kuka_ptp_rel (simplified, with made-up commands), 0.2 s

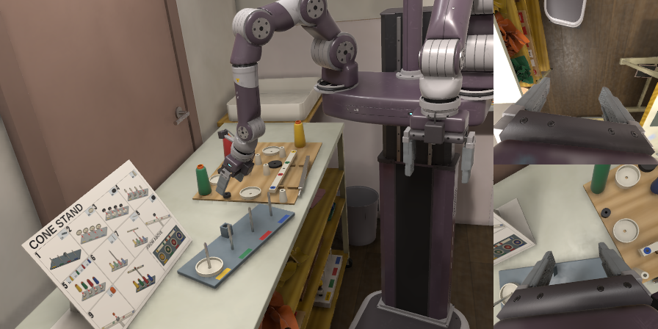R joints 32 32 53 92 -114 29 -4, 304 -453 140, -3 -49 -87, -100 6 0, 84. L joints -1 26 9 103 0 43 1, 458 181 346, 0 0 -100, 0 100 0, 94. Torso joints 888. Base. Camera 1331 353 795, -74 -53 -42, -52 84 -13

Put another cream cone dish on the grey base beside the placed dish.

R: PTP_REL {A1 8.05, A2 -5.16, A3 8.25, A4 0.17, A5 -12.87, A6 1.69, A7 5.56}
